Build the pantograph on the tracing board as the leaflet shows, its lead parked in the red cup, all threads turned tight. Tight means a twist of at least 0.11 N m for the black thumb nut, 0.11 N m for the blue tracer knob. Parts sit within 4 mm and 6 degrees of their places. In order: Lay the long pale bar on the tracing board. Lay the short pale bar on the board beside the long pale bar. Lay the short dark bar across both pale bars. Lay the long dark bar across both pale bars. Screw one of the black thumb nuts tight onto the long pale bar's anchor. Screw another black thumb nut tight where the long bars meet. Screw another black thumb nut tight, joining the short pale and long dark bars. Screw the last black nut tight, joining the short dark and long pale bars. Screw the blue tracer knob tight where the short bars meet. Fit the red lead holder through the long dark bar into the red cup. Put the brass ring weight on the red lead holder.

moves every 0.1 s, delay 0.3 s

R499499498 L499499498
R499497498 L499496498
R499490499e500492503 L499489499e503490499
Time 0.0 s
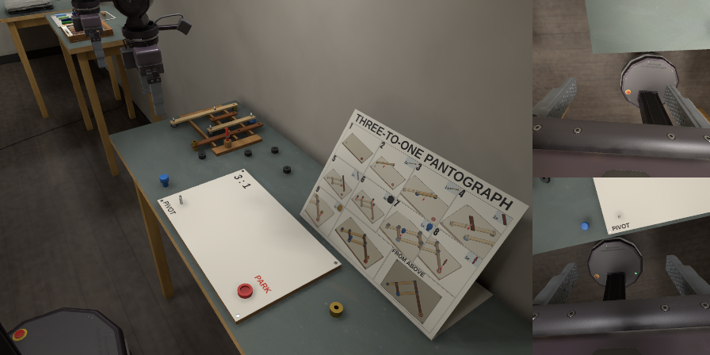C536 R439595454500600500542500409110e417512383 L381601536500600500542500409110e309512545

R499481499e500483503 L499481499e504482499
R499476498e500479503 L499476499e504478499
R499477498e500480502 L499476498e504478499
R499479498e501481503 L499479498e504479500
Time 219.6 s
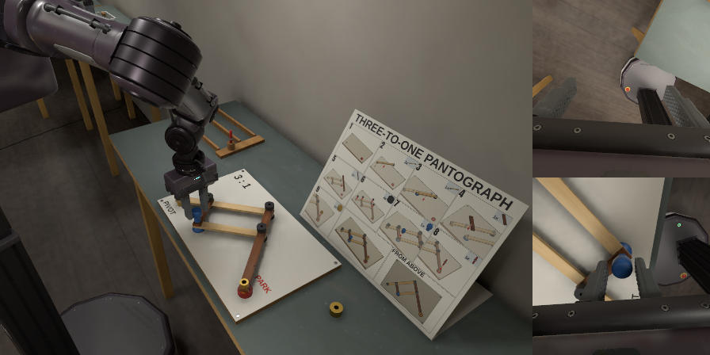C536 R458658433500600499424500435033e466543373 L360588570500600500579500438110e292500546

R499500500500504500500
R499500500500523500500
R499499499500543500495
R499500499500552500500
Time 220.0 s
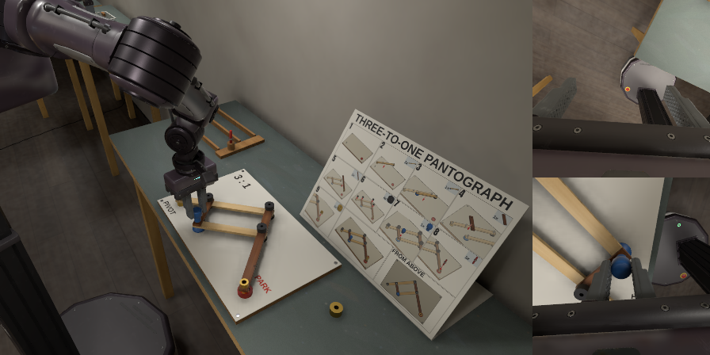C536 R458658433500600499422500437024e466543373 L360588570500600500579500438110e292500546

R499500500500554500500
R499500500500554500500
R500500499500554500500
R500500499500554500500
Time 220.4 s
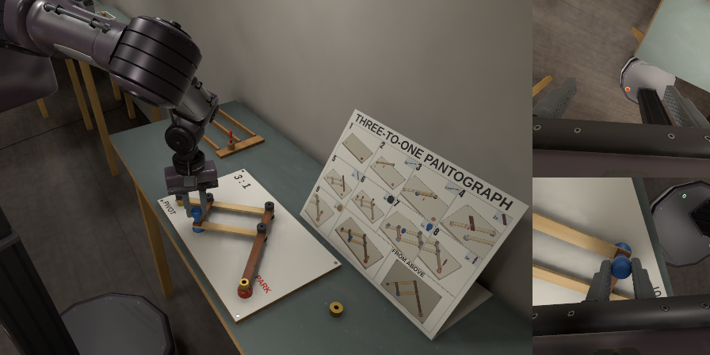C536 R458658433500600499400500504024e466543373 L360588570500600500579500438110e292500546

R499500499500554500500
R499500499500554500500
R499500499500554500500
R499500499500554499500
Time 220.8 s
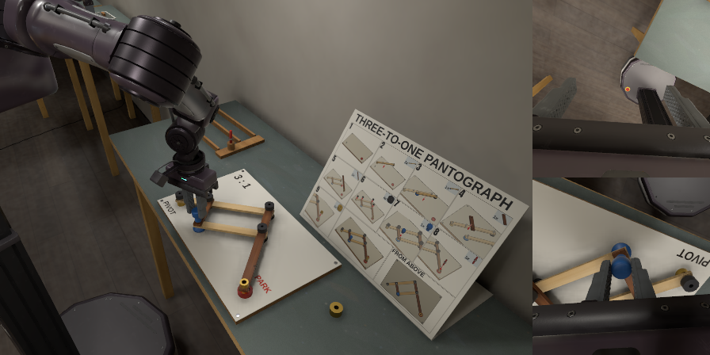C536 R458658433500600500427500569024e466543373 L360588570500600500579500438110e292500546

R499500499500554499500
R499500499500554500500
R500500499500553500500
R500500499500553500500
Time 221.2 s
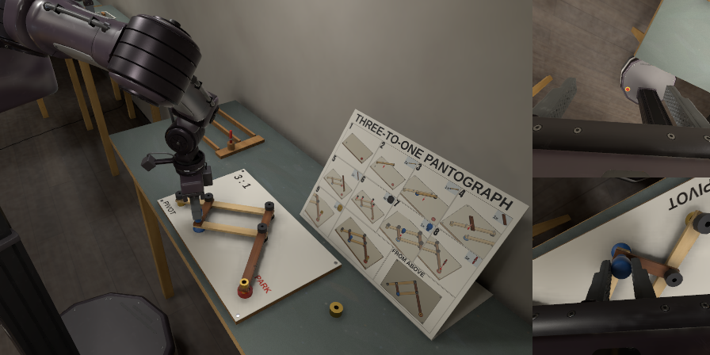C536 R458658433500600500500500600024e466543373 L360588570500600500579500438110e292500546

R499500499500554500500
R499500499500554500500
R499500499500554500500
R499500499500554500500
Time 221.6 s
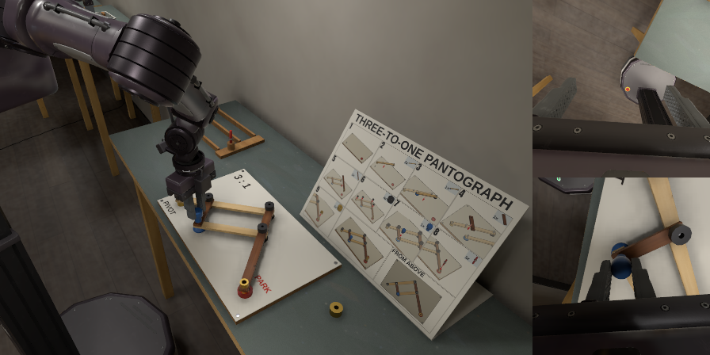C536 R458658433500600500579500561024e466542373 L360588570500600500579500438110e292500546

R499500499500554500500
R499500499500554500500
R499500499500554500500e500504500 Le502500502
R499500499500554500500
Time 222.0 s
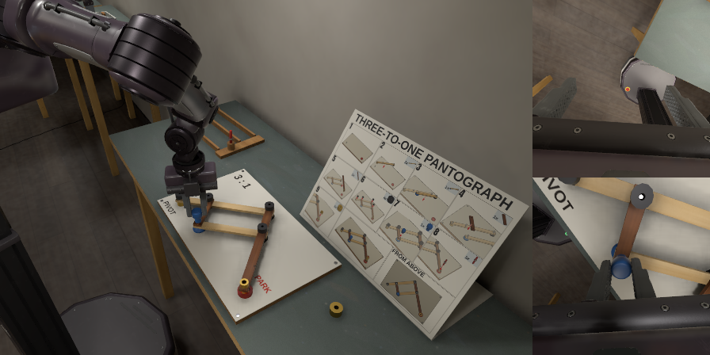C536 R458658433500600500600500494024e466542373 L360588570500600500579500438110e292500546

R499500500500559500500
R499500499500556500500
R499500499500550500500
R499500499500531500500
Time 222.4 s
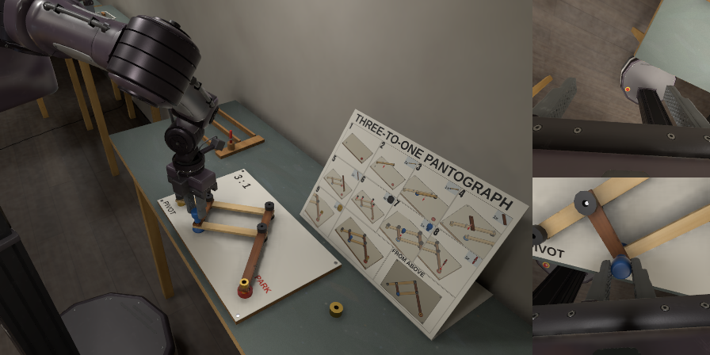C536 R458658433500600500564500423024e466543373 L360587570500600500579500438110e292500546

R499500500500511500500
hold
hold
R499500500500500500510
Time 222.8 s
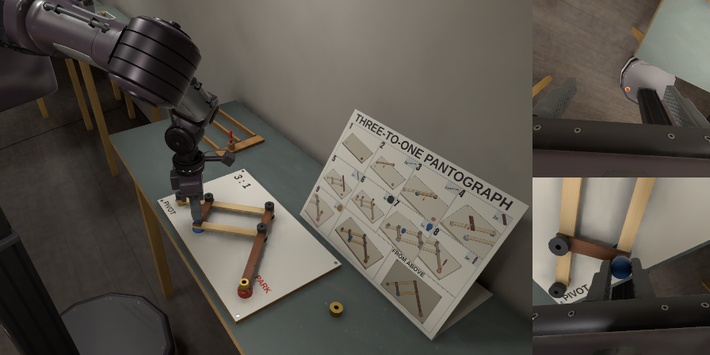C536 R458658433500600500511500401024e466543373 L360588570500600500579500438110e292500546

R499500500500500500509
hold
hold
R499499499500496500500
R499499499500477500500
